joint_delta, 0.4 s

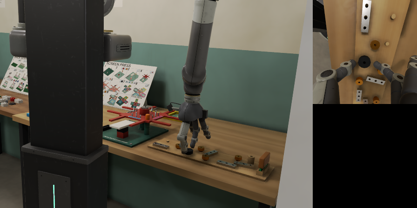R joints 56 61 3 123 31 -6 -70, 281 -295 844, 0 0 -100, 98 -21 0, 49, tips 0 -37 176, 30 122 159, 0 35 178, -30 123 158. Torso joints 975. Base. Camera -848 -532 1267, 92 31 -22, 33 -94 5

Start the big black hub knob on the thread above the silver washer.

R506521505488498488504499t500500500i500503498m500500500r500503497 B500500500
